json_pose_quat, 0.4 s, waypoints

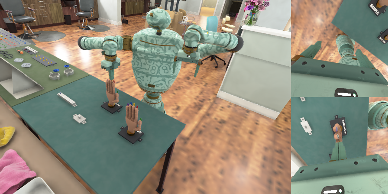R 430 -208 242, 0 -1 -100, -92 38 -1, 0. L 391 223 343, 0 1 -100, 0 -100 -1, 110. Base. Camera 1256 188 749, -80 -16 -58, -25 97 7
{"right": {"position": [0.430, -0.208, 0.242], "rotation": [0.002, 0.557, -0.831, 0.006], "gripper": 0.000}, "left": {"position": [0.391, 0.223, 0.343], "rotation": [0.003, -1.000, 0.000, 0.001], "gripper": 0.110}, "base": [0.000, 0.000, 0.000]}

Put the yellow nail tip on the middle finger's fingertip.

{"right": {"position": [0.429, -0.208, 0.231]}}
